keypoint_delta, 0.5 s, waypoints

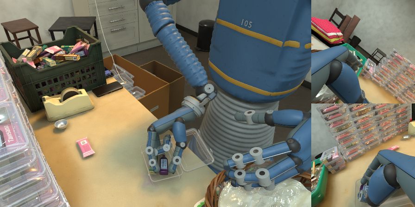R 29 654 520, -5 64 -77, -100 0 7, 10, tips 22 51 198, 29 101 200, 11 72 100, -18 69 89. L 210 441 435, -85 40 35, 36 -4 93, 154, tips 26 17 196, 37 -167 199, 7 -168 200, -22 -169 194. Camera 703, 0 60 80, 100 0 0

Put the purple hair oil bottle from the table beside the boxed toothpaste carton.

R501501500506499499492499500t500495500i500506500m500500501r500500501 L500500500500500500500500500
